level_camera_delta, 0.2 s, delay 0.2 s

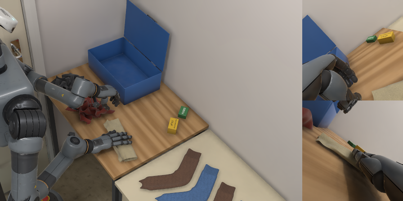R -81 1476 1164, 39 89 21, 82 -45 35, 27, tips 57 103 74, 33 141 99, 6 153 101, -22 143 98. L -89 1335 1305, 13 99 10, -77 17 -62, 22, tips 17 -27 124, 25 -66 124, 6 -66 124, -14 -66 121. Base. Camera 2242, 5 70 71, 100 -7 0

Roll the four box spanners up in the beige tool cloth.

R516499506500500500501t500500500i500501498m500499500r500501499 L500500500500500500501t500500500i500499500m500500500r500500501 B500500500
